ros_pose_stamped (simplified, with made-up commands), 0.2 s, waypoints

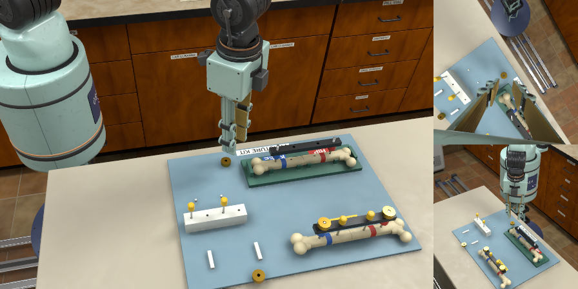R 501 -398 101, 0 0 -100, 65 76 0, 41. Base. Camera 330 -1070 775, 13 69 -71, 98 -18 1
pose: {position: {x: 0.5008, y: -0.3982, z: 0.1007}, orientation: {x: 0.349, y: 0.937, z: 0.002, w: 0.002}}
gripper: {position: 0.0410}
base: {forward: 0.0000, left: 0.0000, turn_left: 0.000}

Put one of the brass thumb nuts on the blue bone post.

pose: {position: {x: 0.4891, y: -0.3961, z: 0.0783}, orientation: {x: 0.205, y: 0.979, z: 0.001, w: -0.001}}
gripper: {position: 0.0425}
base: {forward: 0.0002, left: 0.0000, turn_left: 0.000}
